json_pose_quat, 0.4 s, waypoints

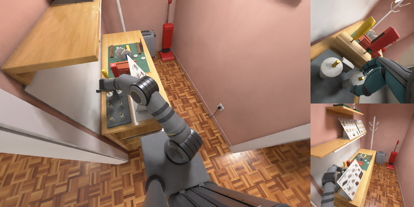R 564 284 93, 0 -4 -100, 97 -25 1, 40, tips 14 11 105, 18 64 105, 4 64 106. Base. Head -15 58. Camera 7 142 714, 51 -14 -85, -26 -97 0
{"arm": {"position": [0.564, 0.284, 0.093], "rotation": [0.017, 0.791, 0.612, -0.013], "gripper": 0.040, "thumb": [0.014, 0.011, 0.105], "index": [0.018, 0.064, 0.105], "middle": [0.004, 0.064, 0.106]}, "base": [0.000, 0.000, 0.000], "head": [-0.261, 1.011]}

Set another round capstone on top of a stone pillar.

{"arm": {"position": [0.564, 0.284, 0.082], "gripper": 0.026, "thumb": [0.015, 0.021, 0.103], "index": [0.018, 0.059, 0.104], "middle": [0.003, 0.059, 0.104]}, "head": [-0.259, 1.005]}
